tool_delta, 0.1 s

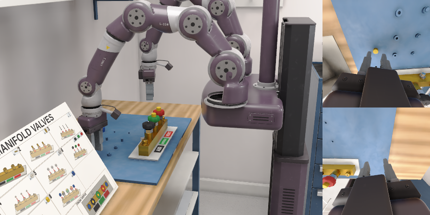R -57 469 1670, 0 100 0, 3 0 100, 41. L -232 528 1235, 1 100 1, 50 -1 86, 30. Base. Camera 590, -1 30 95, 100 2 0

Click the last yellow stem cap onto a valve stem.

R500500500500500500500 L501498501501501500500 B500500500
